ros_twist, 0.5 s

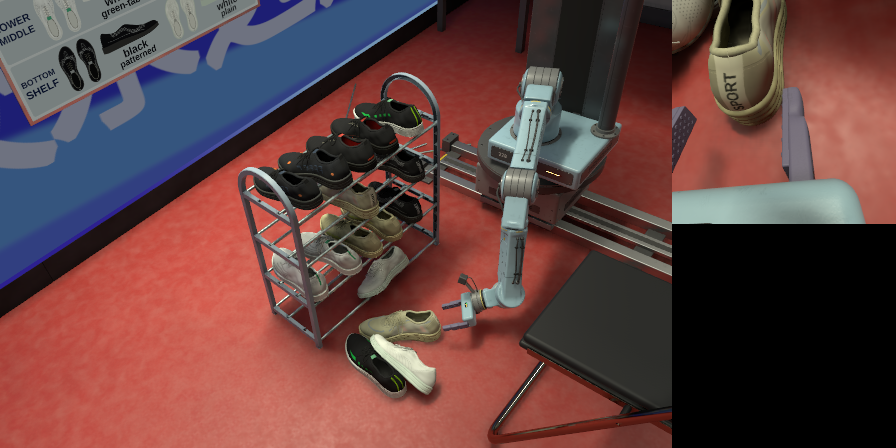R 680 64 72, 55 -76 -34, -81 -59 1, 72. Base. Camera 1738 748 1593, -51 -54 -67, -66 75 -10

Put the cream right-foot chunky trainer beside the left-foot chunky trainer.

twist: {linear: {x: 0.055, y: -0.060, z: -0.029}, angular: {x: 0.00, y: 0.00, z: 0.00}}
gripper: {position: 0.072}
cmd_vel: {linear: {x: 0.000, y: 0.000}, angular: {z: 0.000}}
